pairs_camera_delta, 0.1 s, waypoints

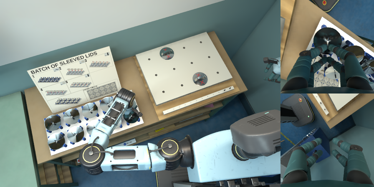R 642 -90 1096, 0 36 93, 26 -90 35, 25, tips 18 -21 131, 19 21 131, -19 21 132, -19 -21 131. L -63 95 1192, 0 36 93, -64 72 -27, 0, tips 19 9 131, 19 -7 131, -19 -5 130, -19 5 130. Base. Camera 2057, 0 -36 -93

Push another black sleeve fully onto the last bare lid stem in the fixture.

R: position x=+0 y=+0 z=+0 rotation rx=-0.1 ry=-0.7 rz=+0.0 grip=+1 thumb thumb_x=+0 thumb_y=+0 thumb_z=+0 index index_x=+0 index_y=+0 index_z=+0 middle middle_x=+0 middle_y=+0 middle_z=+0 ring ring_x=+0 ring_y=+0 ring_z=+0 | L: position x=+0 y=+3 z=+8 rotation rx=+0.0 ry=-0.4 rz=+0.4 grip=+1 thumb thumb_x=+0 thumb_y=-12 thumb_z=-6 index index_x=+0 index_y=+20 index_z=-10 middle middle_x=+0 middle_y=+16 middle_z=-9 ring ring_x=+0 ring_y=-17 ring_z=-9 | base forward=+0 left=+0 turn_left=+0.0
